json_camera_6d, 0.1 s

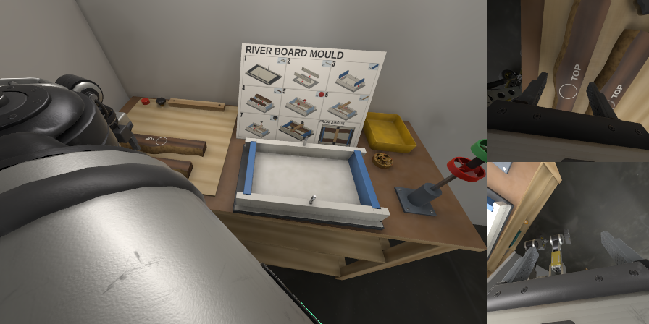R 433 173 151, 0 62 79, 70 56 -44, 110. L -342 -16 552, 1 62 79, 15 -78 61, 69. Base. Head 45 52. Camera 487, 0 -62 -79
{"right": {"position": [0.433, 0.173, 0.151], "rotation": [0.712, -0.553, 0.433, 0.703, 0.559, -0.440], "gripper": 0.110}, "left": {"position": [-0.342, -0.016, 0.552], "rotation": [-0.989, -0.111, 0.094, 0.145, -0.777, 0.612], "gripper": 0.069}, "base": [0.000, 0.000, 0.000], "head": [0.791, 0.905]}

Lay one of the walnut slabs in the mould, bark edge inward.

{"right": {"position": [0.433, 0.173, 0.151], "rotation": [0.712, -0.553, 0.434, 0.703, 0.559, -0.440], "gripper": 0.110}, "left": {"position": [-0.341, -0.015, 0.554], "rotation": [-0.989, -0.114, 0.094, 0.148, -0.777, 0.612], "gripper": 0.069}, "base": [0.000, 0.000, 0.000], "head": [0.790, 0.905]}
